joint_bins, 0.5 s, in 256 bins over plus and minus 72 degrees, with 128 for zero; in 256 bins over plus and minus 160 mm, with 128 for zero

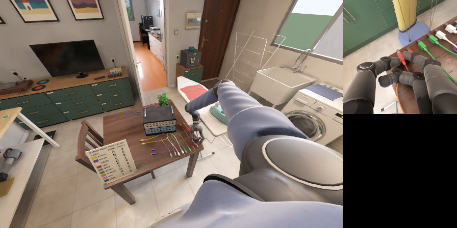R joints 72 46 -132 57 -75 48 50, 512 -576 779, -64 37 -67, 65 72 -23, 0, tips 0 -10 167, 15 14 177, -15 -25 119. Torso joints 911. Base. Camera 129 -54 1731, 61 -39 -69, -54 -84 0

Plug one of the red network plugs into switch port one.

140 149 141 177 146 81 145 0 128 118 131 128 128 128 128 128 128 128 128 128 128
